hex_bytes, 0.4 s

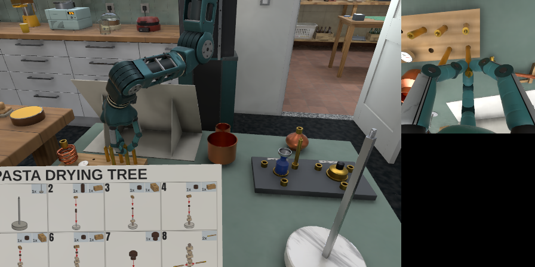R -228 433 646, 0 100 0, 73 0 -68, 5, tips 0 -10 151, 10 6 151, -10 6 151. Base. Camera 550, 0 51 86, 100 1 0

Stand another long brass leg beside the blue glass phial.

9519DF66F8007F95C7DD9800800800800800800800800800800800800
